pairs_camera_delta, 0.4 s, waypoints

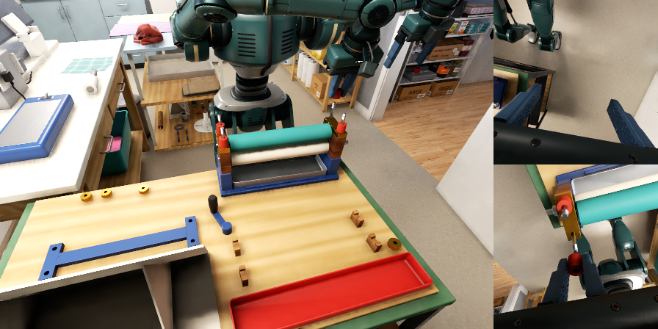R 228 -183 662, -5 52 85, -98 14 -14, 20. L 443 -290 739, -6 57 82, 97 -17 19, 94. Base. Camera 548, -1 -75 -66

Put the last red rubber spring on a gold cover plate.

R: position x=-1 y=+10 z=+8 rotation rx=+0.0 ry=-0.1 rz=+0.0 grip=-9 | L: position x=+0 y=+0 z=+0 rotation rx=+0.0 ry=-0.1 rz=-0.1
